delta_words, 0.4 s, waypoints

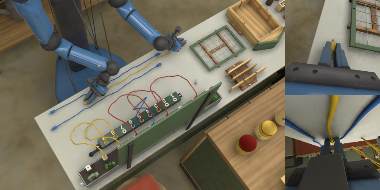R -193 1601 606, -56 64 -53, 69 0 -73, 13. L 314 1601 970, 63 64 45, 58 0 -81, 13. Base. Camera 1620, 5 93 37, 100 -6 0

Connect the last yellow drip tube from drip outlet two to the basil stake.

R up 8 tipnear 1 ccw 1 tipright 2 close 13 L right 2 up 9 tipnear 2 close 13 B500500500
